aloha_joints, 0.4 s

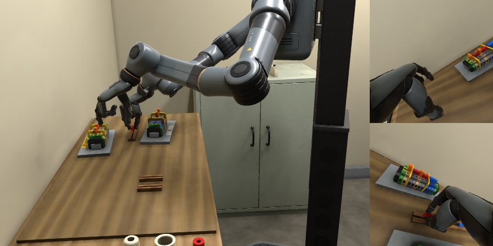R joints 55 1 -75 59 16 -66 82, 599 150 63, 0 0 -100, 100 2 0, 0, tips 17 32 124, 24 54 125, 6 44 68, -13 41 60. L joints -3 58 -12 120 22 -75 63, 518 398 173, 1 0 -100, -87 -49 -1, 46, tips 16 -3 123, 27 -89 125, 6 -44 74, -13 -40 66. Torso joints 805. Base. Camera -106 1371 546, 35 -88 -33, -93 -35 -5
[-0.054, 1.012, -0.210, 2.090, 0.389, -1.312, 1.096, 0.48, 0.016, -0.003, 0.123, 0.027, -0.089, 0.125, 0.006, -0.044, 0.074, -0.013, -0.040, 0.066, 0.957, 0.013, -1.313, 1.037, 0.288, -1.146, 1.426, 0.00, 0.017, 0.032, 0.124, 0.024, 0.054, 0.125, 0.006, 0.044, 0.068, -0.013, 0.041, 0.060, 0.805, 0.000, 0.000, 0.000]

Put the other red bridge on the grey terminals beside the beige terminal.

[-0.055, 1.012, -0.210, 2.090, 0.388, -1.312, 1.096, 0.49, 0.016, -0.003, 0.123, 0.027, -0.089, 0.125, 0.006, -0.044, 0.074, -0.013, -0.040, 0.066, 0.910, 0.196, -1.249, 1.452, 0.266, -1.424, 1.464, 0.00, 0.018, 0.039, 0.121, 0.024, 0.048, 0.122, 0.006, 0.044, 0.066, -0.013, 0.042, 0.059, 0.805, 0.000, 0.000, 0.000]
